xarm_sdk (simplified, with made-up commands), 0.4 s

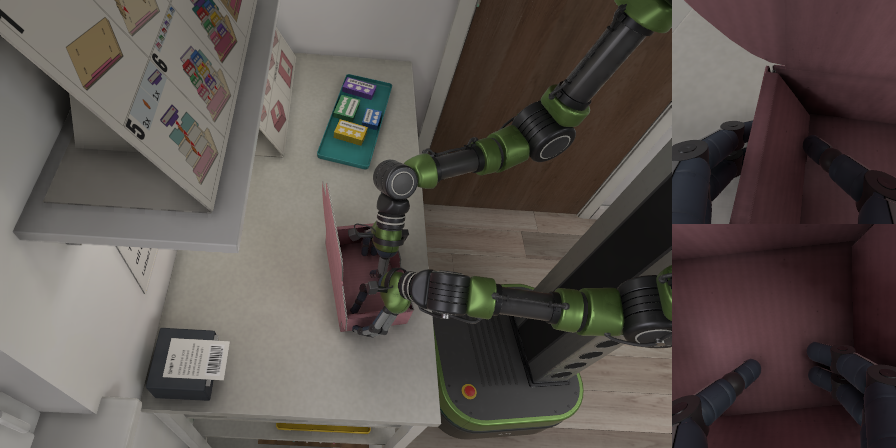R 515 -41 821, 14 -1 -99, 6 -100 2, 39, tips 0 -28 145, 12 28 146, -12 28 146. L 562 102 826, 60 17 -78, 15 -98 -10, 30, tips 0 25 145, 12 -22 146, -12 -23 146. Base. Camera 711 508 1823, -10 -55 -83, -99 8 7
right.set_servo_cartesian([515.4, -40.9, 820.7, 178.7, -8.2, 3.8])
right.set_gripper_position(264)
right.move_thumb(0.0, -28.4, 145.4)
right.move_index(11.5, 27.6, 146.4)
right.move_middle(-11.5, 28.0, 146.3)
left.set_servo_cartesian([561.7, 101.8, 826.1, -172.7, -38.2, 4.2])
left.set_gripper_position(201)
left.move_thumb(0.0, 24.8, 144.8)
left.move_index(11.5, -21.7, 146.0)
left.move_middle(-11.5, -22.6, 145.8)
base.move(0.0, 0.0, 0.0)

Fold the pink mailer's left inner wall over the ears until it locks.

right.set_servo_cartesian([513.9, -42.2, 806.3, 178.7, -8.2, 4.0])
right.set_gripper_position(306)
right.move_thumb(0.0, -32.9, 146.6)
right.move_index(11.5, 27.4, 146.3)
right.move_middle(-11.5, 30.5, 148.8)
left.set_servo_cartesian([565.1, 100.1, 822.1, -168.1, -38.2, 4.1])
left.set_gripper_position(164)
left.move_thumb(0.0, 22.7, 144.8)
left.move_index(11.5, -18.8, 145.2)
left.move_middle(-11.5, -20.6, 145.2)
base.move(0.0, -0.1, 0.0)
